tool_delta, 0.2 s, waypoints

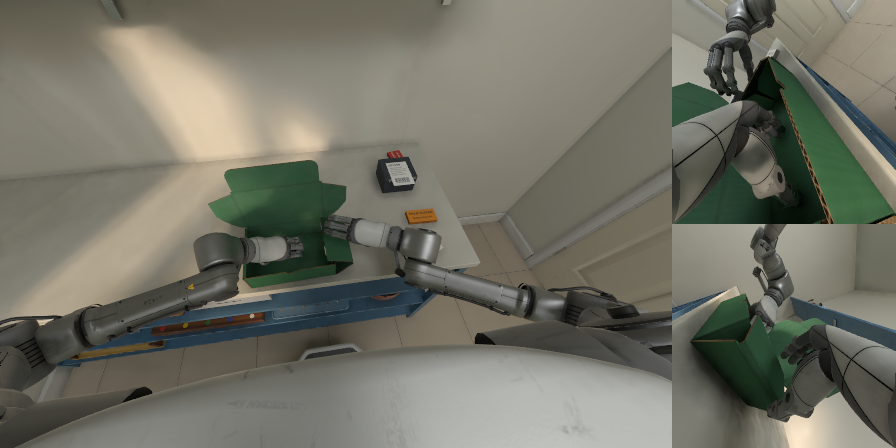R 15 591 372, -56 61 56, -79 -59 -15, 73, tips 12 8 135, 25 98 136, 6 97 135, -12 99 131. L -168 662 323, -4 94 35, -97 5 -24, 92, tips 10 4 133, 23 -104 135, 7 -104 135, -11 -105 131. Base. Head -8 56. Camera 1479, 0 83 56, 100 0 0

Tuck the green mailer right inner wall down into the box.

R511506519499500501503t499496499i500501499r500500500 L503503510500501499497t500498500i502501500m500500500r500500500 B501500500 E500499
